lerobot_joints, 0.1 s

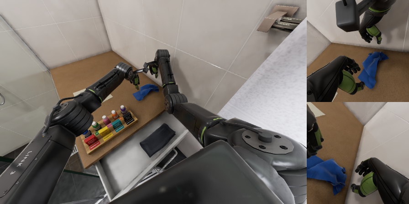R joints 57 4 14 56 -4 -74 -23, 695 -324 964, 1 -14 -99, 100 9 0, 37, tips 15 21 124, 21 73 125, 4 73 126, -13 74 121, -27 75 109. L joints 78 -14 -78 37 56 -53 37, 632 -165 965, -3 -12 -99, -94 35 -2, 35, tips 15 -22 124, 21 -72 125, 4 -72 125, -13 -73 122, -28 -74 109. Torso joints 471. Base. Head -25 50. Camera 96 -35 1435, 58 -27 -77, -42 -91 0
{"right_j1.pos": 56.9, "right_j2.pos": 4.4, "right_j3.pos": 14.2, "right_j4.pos": 55.5, "right_j5.pos": -4.0, "right_j6.pos": -74.4, "right_j7.pos": -22.7, "right_grip.pos": 39, "right_thumb_x.pos": 14.7, "right_thumb_y.pos": 20.9, "right_thumb_z.pos": 124.1, "right_index_x.pos": 21.2, "right_index_y.pos": 72.9, "right_index_z.pos": 125.3, "right_middle_x.pos": 3.9, "right_middle_y.pos": 73.3, "right_middle_z.pos": 125.6, "right_ring_x.pos": -12.9, "right_ring_y.pos": 73.8, "right_ring_z.pos": 121.4, "right_little_x.pos": -27.2, "right_little_y.pos": 75.2, "right_little_z.pos": 108.9, "left_j1.pos": 77.8, "left_j2.pos": -14.2, "left_j3.pos": -78.4, "left_j4.pos": 36.6, "left_j5.pos": 55.6, "left_j6.pos": -52.9, "left_j7.pos": 37.0, "left_grip.pos": 37, "left_thumb_x.pos": 14.7, "left_thumb_y.pos": -21.7, "left_thumb_z.pos": 124.3, "left_index_x.pos": 20.9, "left_index_y.pos": -71.9, "left_index_z.pos": 125.1, "left_middle_x.pos": 4.3, "left_middle_y.pos": -72.3, "left_middle_z.pos": 125.4, "left_ring_x.pos": -12.8, "left_ring_y.pos": -72.5, "left_ring_z.pos": 121.9, "left_little_x.pos": -27.7, "left_little_y.pos": -74.3, "left_little_z.pos": 109.2, "t1.pos": 471.1, "forward.pos": 0.0, "left.pos": 0.0, "turn_left.pos": 0.0, "pan.pos": -25.0, "tilt.pos": 49.9}

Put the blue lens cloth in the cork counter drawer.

{"right_j1.pos": 57.2, "right_j2.pos": 4.4, "right_j3.pos": 14.1, "right_j4.pos": 55.4, "right_j5.pos": -4.0, "right_j6.pos": -74.6, "right_j7.pos": -22.6, "right_grip.pos": 39, "right_thumb_x.pos": 14.8, "right_thumb_y.pos": 20.6, "right_thumb_z.pos": 124.2, "right_index_x.pos": 21.2, "right_index_y.pos": 73.0, "right_index_z.pos": 125.3, "right_middle_x.pos": 3.9, "right_middle_y.pos": 73.3, "right_middle_z.pos": 125.6, "right_ring_x.pos": -12.8, "right_ring_y.pos": 73.8, "right_ring_z.pos": 121.4, "right_little_x.pos": -27.3, "right_little_y.pos": 75.3, "right_little_z.pos": 108.9, "left_j1.pos": 78.0, "left_j2.pos": -14.1, "left_j3.pos": -78.2, "left_j4.pos": 37.0, "left_j5.pos": 55.6, "left_j6.pos": -53.3, "left_j7.pos": 37.1, "left_grip.pos": 37, "left_thumb_x.pos": 14.8, "left_thumb_y.pos": -21.5, "left_thumb_z.pos": 124.3, "left_index_x.pos": 20.9, "left_index_y.pos": -71.9, "left_index_z.pos": 125.1, "left_middle_x.pos": 4.4, "left_middle_y.pos": -72.4, "left_middle_z.pos": 125.4, "left_ring_x.pos": -12.7, "left_ring_y.pos": -72.6, "left_ring_z.pos": 121.8, "left_little_x.pos": -27.7, "left_little_y.pos": -74.5, "left_little_z.pos": 109.2, "t1.pos": 446.1, "forward.pos": 0.0, "left.pos": 0.0, "turn_left.pos": 0.0, "pan.pos": -25.2, "tilt.pos": 49.9}
